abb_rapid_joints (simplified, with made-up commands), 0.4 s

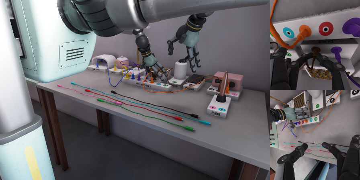R joints 128 80 -116 126 -61 16 -123, 482 -270 1022, 31 46 -83, 1 -88 -48, 40, tips 0 -30 145, 23 101 131, 0 28 146, -23 100 132. L joints 83 4 -93 58 -62 -12 38, 693 -60 836, 32 -21 -92, 24 96 -14, 4, tips 0 11 143, 23 -78 145, 0 -11 147, -23 -77 145. Torso joints 691. Base. Camera -255 -529 1180, 77 50 -39, 54 -84 -1
T_ROB_R: MoveAbsJ [128.2,80.0,-116.4,126.4,-61.3,16.0,-123.2], v10, fine, tool0;
T_ROB_R: g_MoveTo 39.8;
T_ROB_R: Set_thumb [0.0,-29.8,144.5];
T_ROB_R: Set_index [23.0,100.8,130.8];
T_ROB_R: Set_middle [0.0,27.6,146.5];
T_ROB_R: Set_ring [-23.0,100.0,131.5];
T_ROB_L: MoveAbsJ [82.9,3.6,-92.9,57.8,-61.7,-11.7,38.4], v10, fine, tool0;
T_ROB_L: g_MoveTo 3.7;
T_ROB_L: Set_thumb [0.0,10.6,142.5];
T_ROB_L: Set_index [23.0,-78.1,144.8];
T_ROB_L: Set_middle [0.0,-10.8,146.7];
T_ROB_L: Set_ring [-23.0,-77.4,144.8];
Set_torso [690.6];
Set_base [0.0,0.0,0.0];

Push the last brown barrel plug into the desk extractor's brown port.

T_ROB_R: g_MoveTo 39.6;
T_ROB_R: Set_thumb [0.0,-29.1,144.5];
T_ROB_R: Set_index [23.0,102.6,129.2];
T_ROB_R: Set_middle [0.0,27.8,146.4];
T_ROB_R: Set_ring [-23.0,102.5,129.1];
T_ROB_L: MoveAbsJ [82.9,3.6,-92.8,57.8,-61.8,-11.7,38.4], v10, fine, tool0;
T_ROB_L: g_MoveTo 38.5;
T_ROB_L: Set_thumb [0.0,31.2,144.8];
T_ROB_L: Set_index [23.0,-100.9,130.3];
T_ROB_L: Set_middle [0.0,-29.5,146.4];
T_ROB_L: Set_ring [-23.0,-98.4,132.1];
Set_base [0.2,0.0,0.0];
